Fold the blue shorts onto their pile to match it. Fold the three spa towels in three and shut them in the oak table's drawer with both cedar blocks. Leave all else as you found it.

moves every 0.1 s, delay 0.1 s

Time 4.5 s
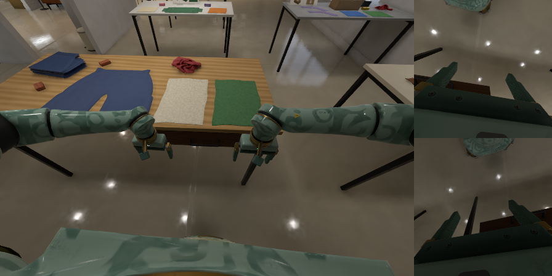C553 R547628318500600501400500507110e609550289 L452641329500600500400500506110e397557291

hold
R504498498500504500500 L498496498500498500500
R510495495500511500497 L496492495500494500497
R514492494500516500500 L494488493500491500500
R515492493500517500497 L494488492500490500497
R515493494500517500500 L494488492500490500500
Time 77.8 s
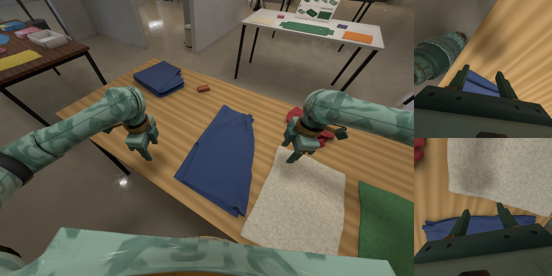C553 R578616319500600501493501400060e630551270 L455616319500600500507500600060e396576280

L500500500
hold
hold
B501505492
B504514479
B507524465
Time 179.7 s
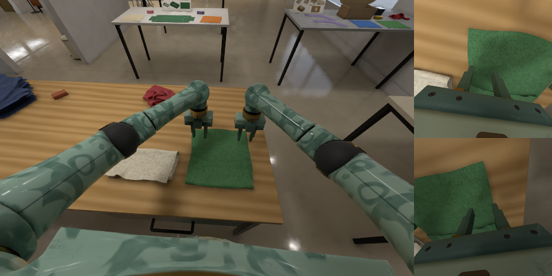C553 R547636350500600494600500492040e582578290 L496635354499600494600500492040e451577301

R500507529514500498500 L502507528514500498500
R500508530514500498500 L503508529514500499500
R500507528513499499500 L503507527513500499500
R501504518509499500500 L502504517508500499500
R501501506504500500500
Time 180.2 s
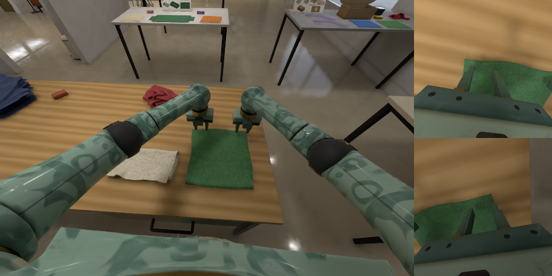C553 R547639364501599515600500493040e578578291 L497639367501599515600500492040e453576301

R500500500 L500500500501500500500
hold
hold
hold
R499500499
hold
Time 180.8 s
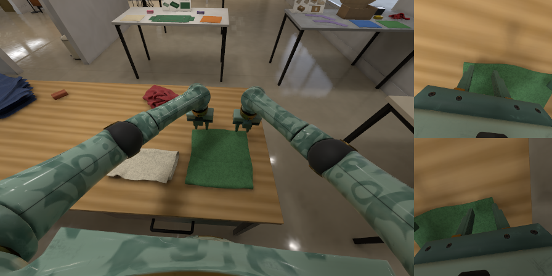C553 R547639364501599516600500492040e579578291 L497639368501599516600500491040e453576301

R499500499
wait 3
R500502501 L498503500
R500505503 L496506500
R500506504500501500500 L496508500
R500506503 L497508501500499499500
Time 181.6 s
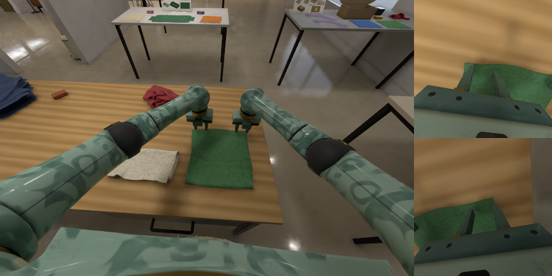C553 R547641365501599515600500492040e577578291 L496640368501599516600500492040e453576301

R500506502 L498508500
R500507501 L499507500500500500500
L499504500
hold
hold
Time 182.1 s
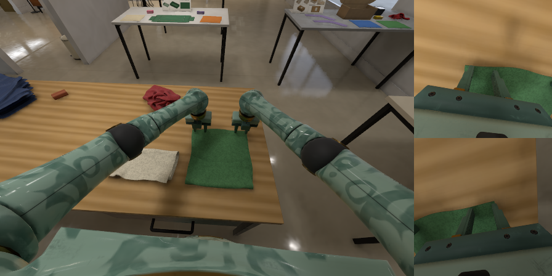C553 R547644366501599515600500491040e575578292 L495644368501599516600500492040e454577301

hold
R500501499 L500500499
R500502500 L500502499
R500502500 L500503500
R500502500 L500502500
R500503499 L500503499
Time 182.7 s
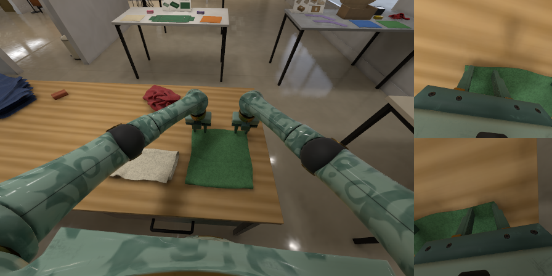C553 R547645366501599515600500491040e574578292 L495645368501599516600500492040e454577301

R500503499
hold
R500503500
hold
hold
hold
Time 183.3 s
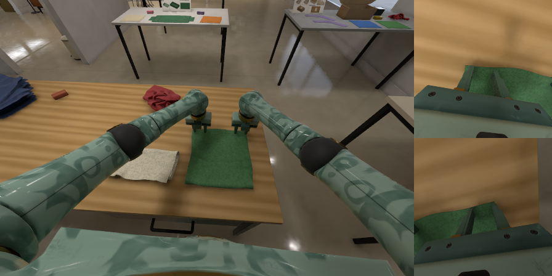C553 R547645366501599516600500491040e574578292 L495645368501599516600500492040e455577301

hold
R500502499
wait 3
R500503500
hold
hold
R500503500500500500496 L500503499500500500497
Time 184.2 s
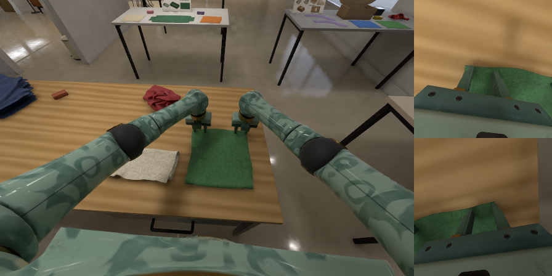C553 R547645366501599516600500491040e574578292 L495645368501599516600500492040e455577301

R499503500 L501503499
R498502500500500500494 L502503499499500500494
hold
R499503500499500500494 L502503499500500499494
R498503500 L503503499500500499500
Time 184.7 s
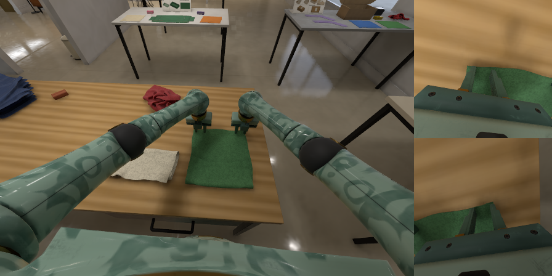C553 R546645366501599516600500491026e573577292 L496645368501599516600500492026e455577301

R498503499500500500495 L502503499500500500495
R497502500 L503503499
R498502500500500500494 L503503499499500500494
R497503500 L503503499
R498503500500500500495 L502502500500500499494
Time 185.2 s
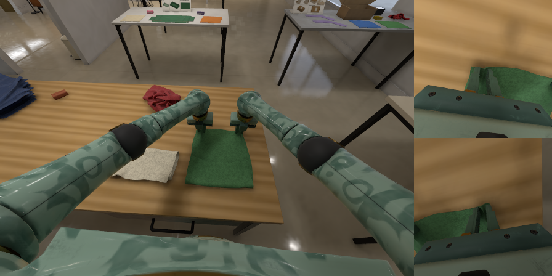C553 R545645366501599515600500491016e572577293 L497645368501599516600500492016e457577301

L502502500
R499502499500500500497 L502503499500500500497
R498503500
R498503500500500500495 L502503499
L503503499
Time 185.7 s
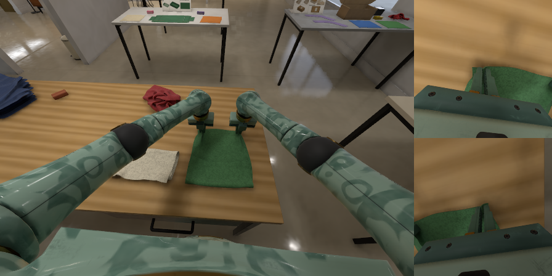C553 R544645367501599516600500491004e571577293 L498645368501599516600500492006e457577301

R498503500
hold
L502502500
R498502499
L501503500
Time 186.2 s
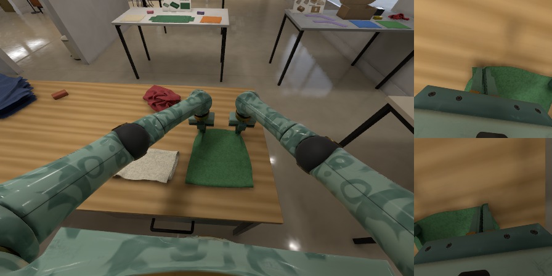C553 R544645367501599516600500491004e571577293 L499645368501599516600500492006e458576301

hold
R500503500
hold
hold
R501496497505500499500 L500496497505500499500
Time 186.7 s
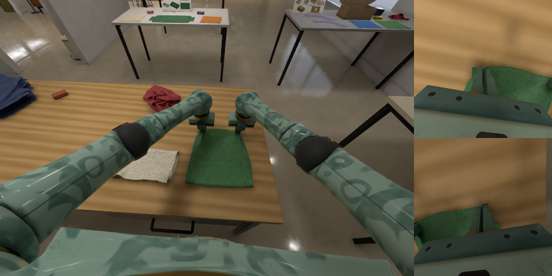C553 R543645367501599516600500491004e571577293 L499645368501599516600500492006e458576301

R501489493510500498500 L500490494510500499500
R501485490512500499500 L499485492512500499495
R501484489512500499500 L499484491512500498500
R501486490512500499500 L499485491512500498500
R501487490512500499500 L499487491512500499500
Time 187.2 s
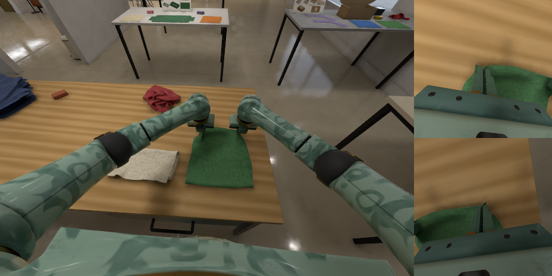C553 R544638362503593536600500491004e587584285 L499638364503593536600500492004e442583297

R501487489512499499500 L499487490512500499500
R501487488512500499500 L499487489511499499500
R501487488511500499500 L499487489511499499500
R501488488511500499500 L499488489511500499500
R501488489512500499500 L499488490512500499500
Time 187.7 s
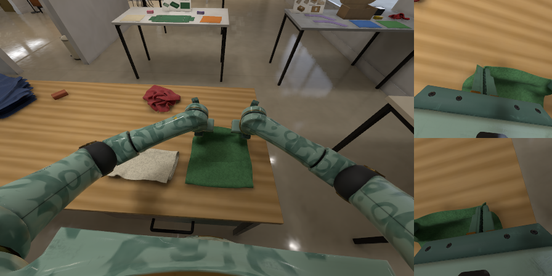C553 R544632357504584553600500492004e595587279 L498632359504584553600500492004e435587294

R501489489511500499500 L499488491511500499500
R501492493506500499500 L499492494507500499500
R501497498502500499500
hold
hold
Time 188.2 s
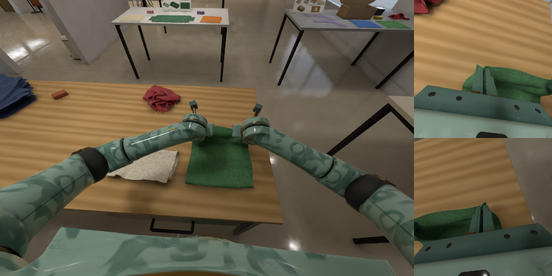C553 R545628353505577564600500492004e600589274 L498628356506577564600499492004e430589290

hold
hold
B491500500
B476500500
B461500501
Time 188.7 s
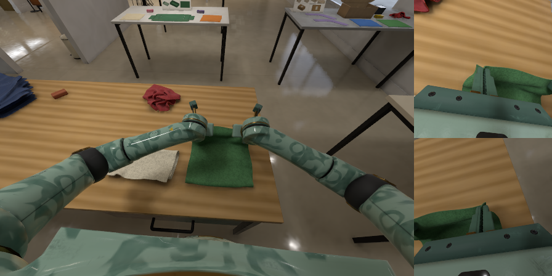C553 R545629353505577563600500492004e599589272 L498629355506577563600499492004e430589289

B452500501
B449500501
B454501501
B464501501
B480500500
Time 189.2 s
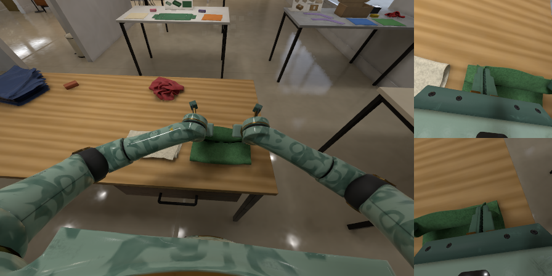C553 R545628354505577564600500492004e600589277 L498628356506577564600499492004e430589293

hold
hold
hold
hold
hold
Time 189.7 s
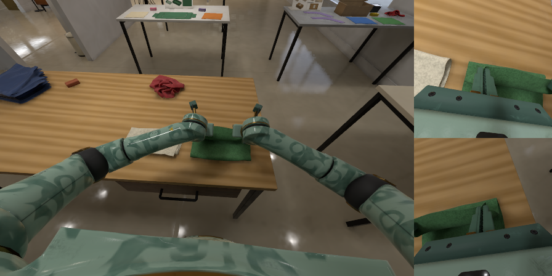C553 R545628353505577563600500492004e600589274 L498628356506577564600499492004e430589290

L500500500
hold
hold
hold
hold
